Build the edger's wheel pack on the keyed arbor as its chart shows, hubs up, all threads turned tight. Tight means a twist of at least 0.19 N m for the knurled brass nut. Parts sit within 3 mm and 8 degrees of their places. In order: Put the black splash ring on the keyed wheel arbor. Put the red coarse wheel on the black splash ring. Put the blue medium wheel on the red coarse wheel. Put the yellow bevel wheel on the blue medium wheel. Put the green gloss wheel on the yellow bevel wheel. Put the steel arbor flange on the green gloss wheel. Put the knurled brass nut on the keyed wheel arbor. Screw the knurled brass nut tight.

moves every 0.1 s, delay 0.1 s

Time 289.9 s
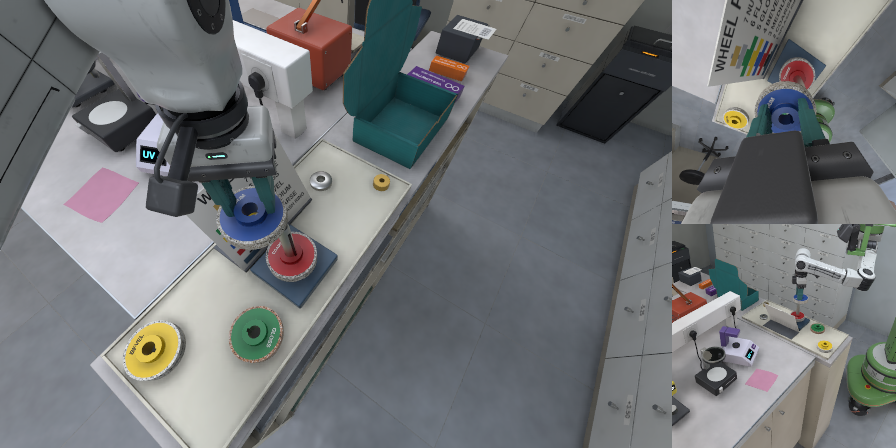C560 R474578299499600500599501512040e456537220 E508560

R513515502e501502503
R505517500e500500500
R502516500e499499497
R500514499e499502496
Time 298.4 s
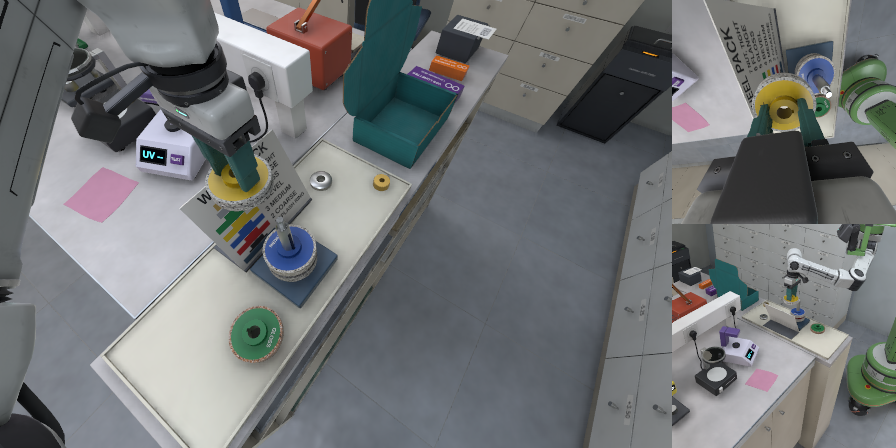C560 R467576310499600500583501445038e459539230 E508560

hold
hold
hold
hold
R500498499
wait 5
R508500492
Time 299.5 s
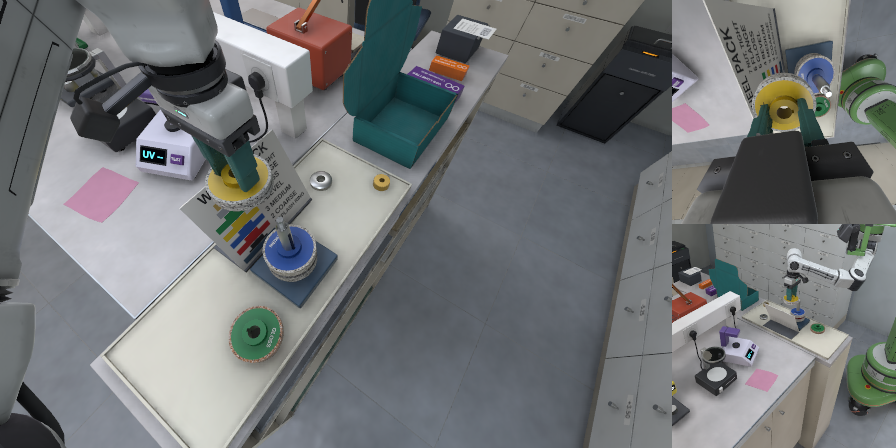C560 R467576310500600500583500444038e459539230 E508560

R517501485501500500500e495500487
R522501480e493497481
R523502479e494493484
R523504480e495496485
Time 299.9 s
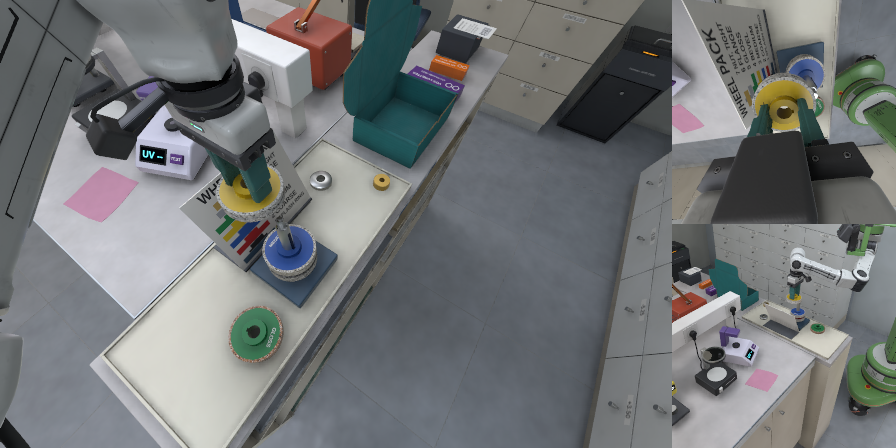C560 R472577304499600501583501444038e458539226 E508560

R520506483e496496488
R512511489e497495491
R505517495e498494494
R502518499e499500496
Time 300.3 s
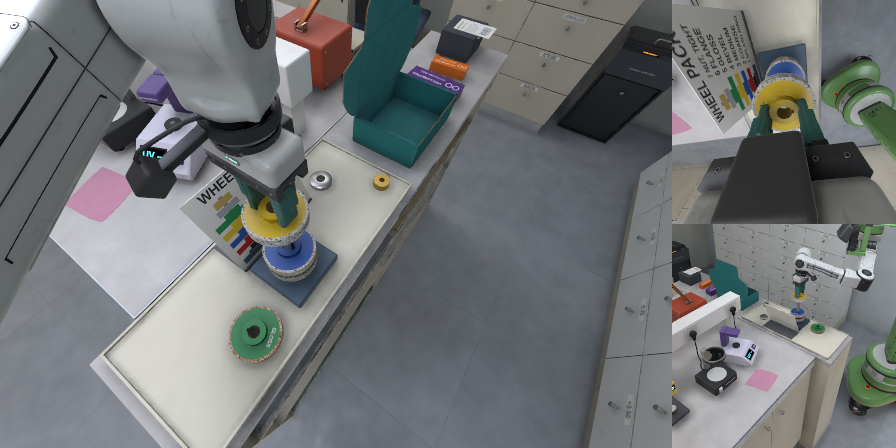C560 R480580298499600501583501444038e456537220 E508560

R500515500e500505498
R499515500e501508500
R500518499e501510499
R500523499e501513497
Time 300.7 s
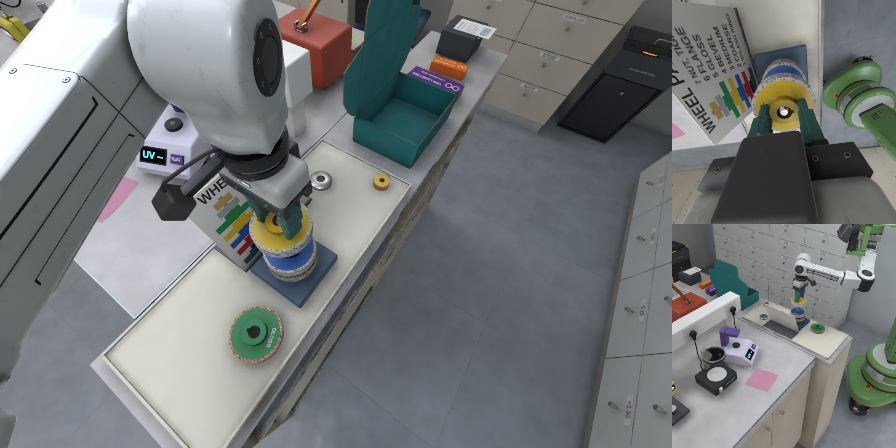C560 R481588297500600500583500444038e456539219 E508560

R500526499e502514499
R500522499e502512499
R500516499e502508501
R500507499
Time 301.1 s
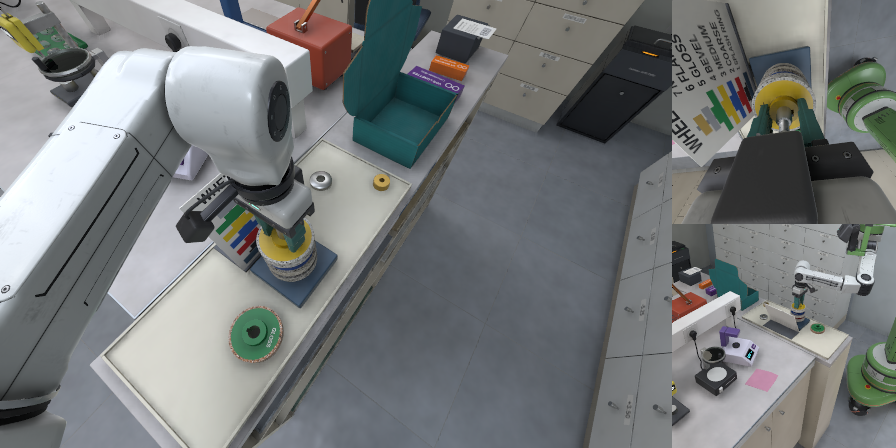C560 R481598297500600501583501444038e456545218 E508560

R500503499500501500515
hold
hold
hold
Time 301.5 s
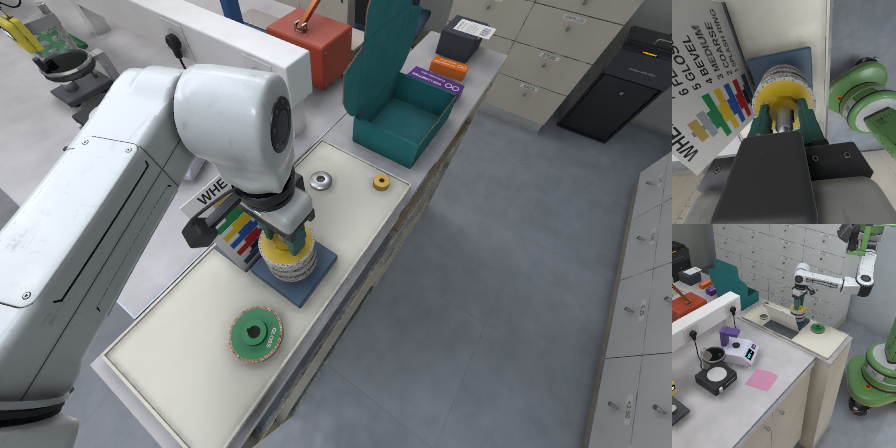C560 R481601297500600501583500444038e456546218 E508560

hold
hold
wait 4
R501500501
hold
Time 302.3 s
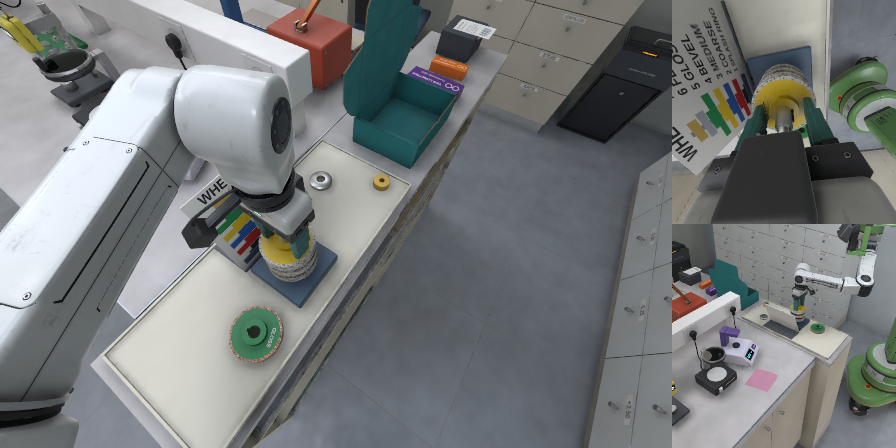C560 R481601297500600501583501444053e457546218 E508560

hold
hold
R498493497
R495487492
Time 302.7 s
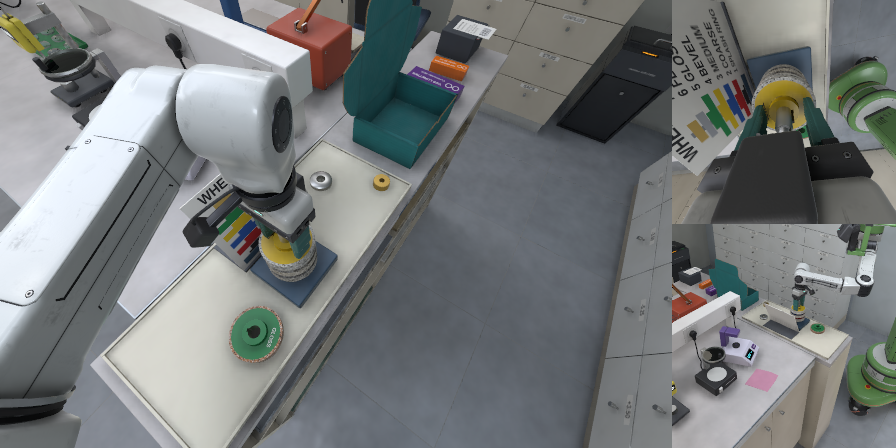C560 R481601297500600500583500444053e457546218 E508560

R489487484
R485491479
R487494480499502500500
R490497484499503500500
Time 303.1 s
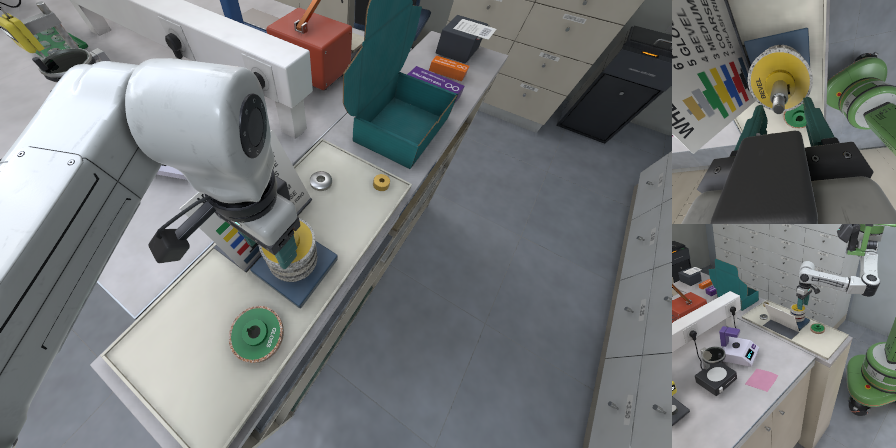C560 R476596291500600501582501443053e455544212 E508560

R493504485500504500500
R494511484500505500500e499504483
R492520478500505500500e500508477
R490527471500505500500e501512467
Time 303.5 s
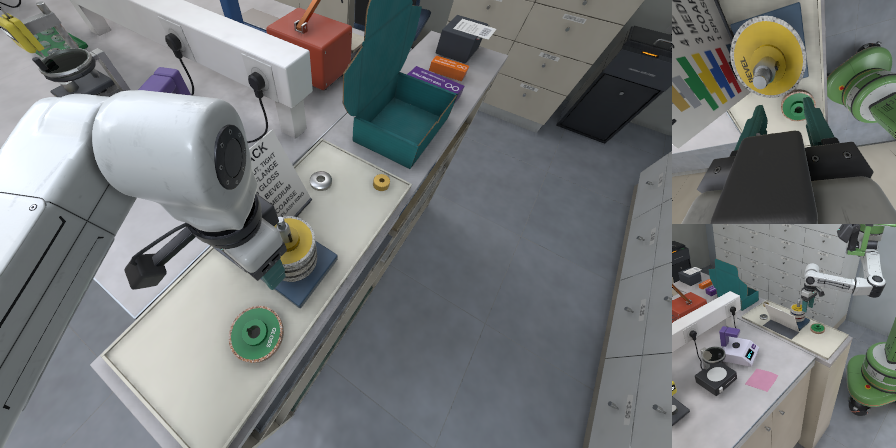C560 R473599284500600500579501438053e454545204 E508560

R488532467500505500500
R488531467500506500500
R491525473500505500500
R494517481500503500500
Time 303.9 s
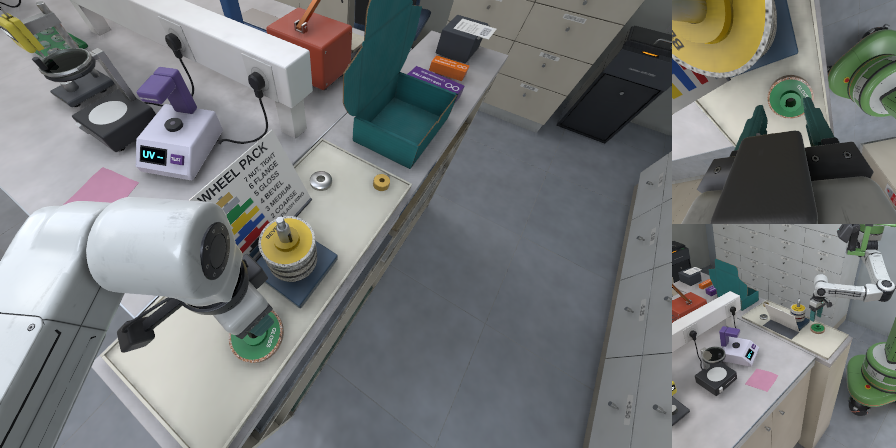C560 R468612270500600500573501432053e456551190 E508560

R497509491
hold
hold
hold
hold
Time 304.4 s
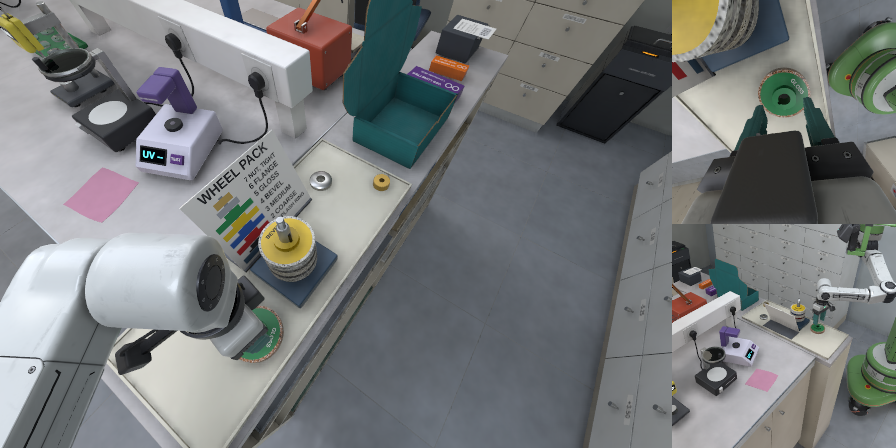C560 R467615267500600501572501431053e457553184 E508560

R500512500
R500524500
R500526500
R500520500
